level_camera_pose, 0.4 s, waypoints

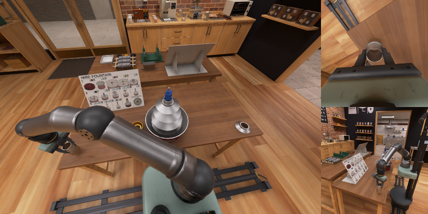R -525 612 211, 0 100 0, 24 0 97, 46. Base. Camera 710, 0 77 64, 100 0 0
R369653303500600500524500597046 B500500500

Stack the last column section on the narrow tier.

R397627312500600500535500594036
